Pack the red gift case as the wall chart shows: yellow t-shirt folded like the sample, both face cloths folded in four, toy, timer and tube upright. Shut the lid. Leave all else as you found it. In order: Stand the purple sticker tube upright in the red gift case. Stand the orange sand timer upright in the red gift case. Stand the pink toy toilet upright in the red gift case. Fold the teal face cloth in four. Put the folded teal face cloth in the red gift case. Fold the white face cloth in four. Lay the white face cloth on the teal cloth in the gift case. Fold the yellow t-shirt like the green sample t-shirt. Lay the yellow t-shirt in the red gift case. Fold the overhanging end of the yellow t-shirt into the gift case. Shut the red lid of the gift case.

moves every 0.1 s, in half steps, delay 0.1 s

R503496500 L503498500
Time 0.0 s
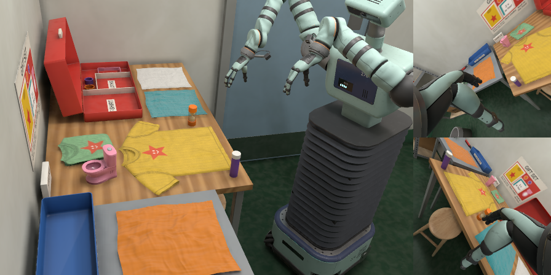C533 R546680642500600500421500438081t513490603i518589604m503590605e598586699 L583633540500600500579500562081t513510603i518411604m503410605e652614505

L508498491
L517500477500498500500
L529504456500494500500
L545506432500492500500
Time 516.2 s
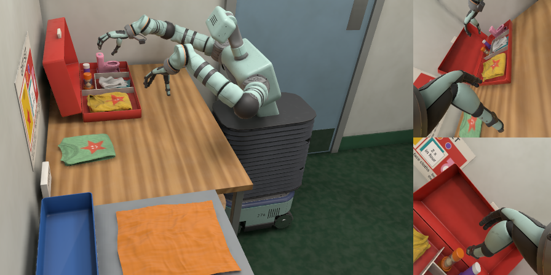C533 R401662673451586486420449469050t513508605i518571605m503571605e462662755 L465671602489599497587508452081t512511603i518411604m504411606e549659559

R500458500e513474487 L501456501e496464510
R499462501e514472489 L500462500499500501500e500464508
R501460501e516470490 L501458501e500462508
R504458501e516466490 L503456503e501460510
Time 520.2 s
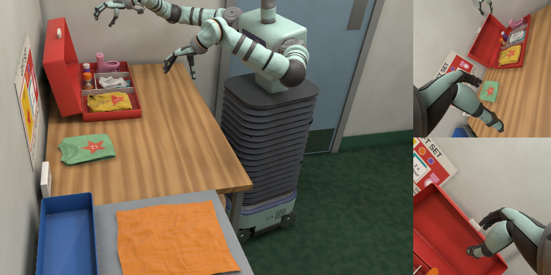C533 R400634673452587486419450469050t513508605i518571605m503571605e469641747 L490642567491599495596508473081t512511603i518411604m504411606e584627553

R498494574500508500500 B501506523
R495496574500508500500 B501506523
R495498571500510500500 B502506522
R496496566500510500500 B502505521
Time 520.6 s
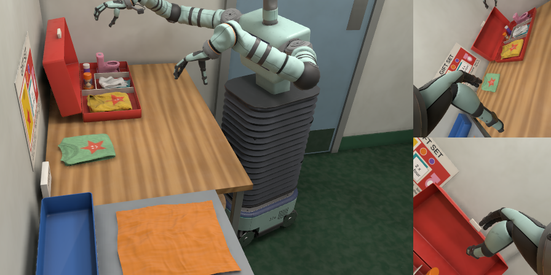C533 R400634673452586486419450469050t513508605i518571605m503571605e469640747 L500641558491599494598508480081t512511603i518411604m504411606e594627550

R495498562500508500500 B501505520
R496496561500508500500 B501505519
R499494558500508500500 B501505518
R499496552500506500500 B501505517
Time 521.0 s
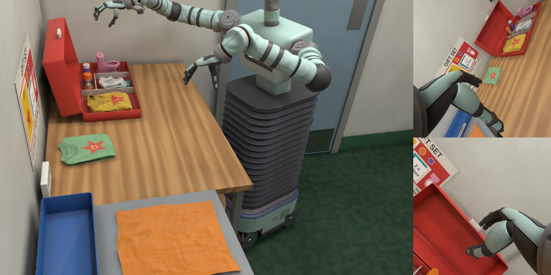C533 R400634673452586486419450469050t513508605i518571605m503571605e470638748 L508641550491599494599508486081t512511603i518411604m504411606e603627548

R497498545500506500500 B501504515
R496498541501506499500 B501503513
R497498537 B501503511
R499496533500504500500 B500503509
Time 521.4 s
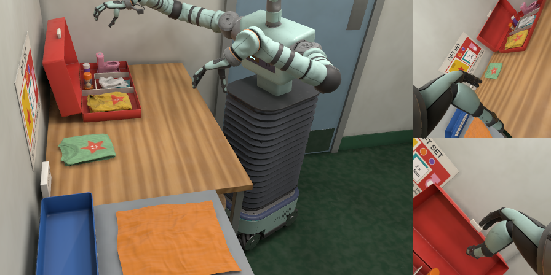C533 R400634672452587486419450469050t513508605i518571605m503571605e471636748 L514641546492599494599508489081t512511603i518411604m504411606e608627547

R500496525 B500502508
R502496518500502500500 B500501506
R501496513500502500500 B501501503
hold
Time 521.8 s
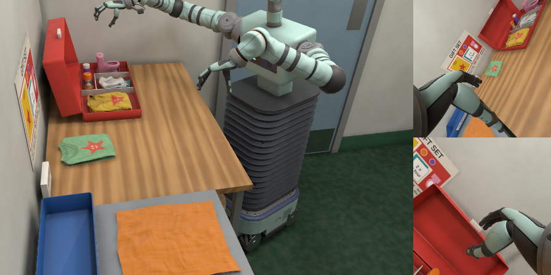C533 R400634673452587486419450469050t513508605i518571605m503571605e472634748 L518641543492599493599508492081t512511603i518411604m504411606e612627547

R501498501
hold
hold
R496496501
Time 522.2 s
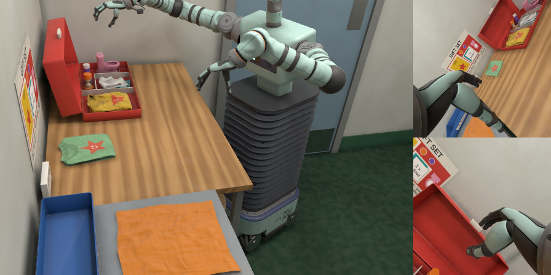C533 R400634673452587486419450469050t513508605i518571605m503571605e472634748 L517641543492599493599508491081t512511603i518411604m504411606e612627547

R483498500
R467498499500502500500
R455498497497504500500
R449498497
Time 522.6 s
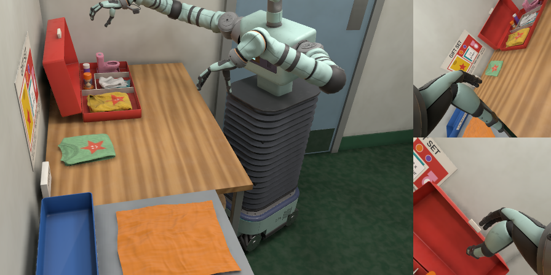C533 R392634672452587486418450470050t513508605i518571605m503571605e469637744 L517641543492599493599508492081t512511603i518411604m504411606e612627547

R449498497499504501500
R452498495499504501500
R452500495499504501500
R455500495
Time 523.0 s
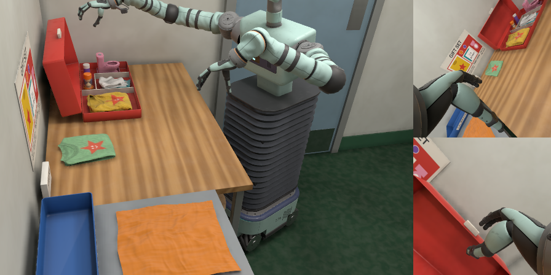C533 R381635671452587486418450473050t513508605i518571605m503571605e466639735 L517641543492599493599508492081t512511603i518411604m504411606e612627547

R456502493499502501500
R453504490497502500500
R450506490
R452510489
